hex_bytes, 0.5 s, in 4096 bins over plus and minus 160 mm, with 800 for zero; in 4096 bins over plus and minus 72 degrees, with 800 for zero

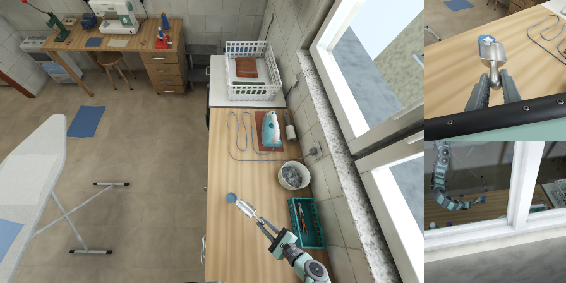R 231 848 16, -46 59 67, 57 -38 73, 22. Base. Camera 973, 0 89 46, 100 0 0

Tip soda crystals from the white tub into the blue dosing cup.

88482E88A7CE7B7754FE1800800800
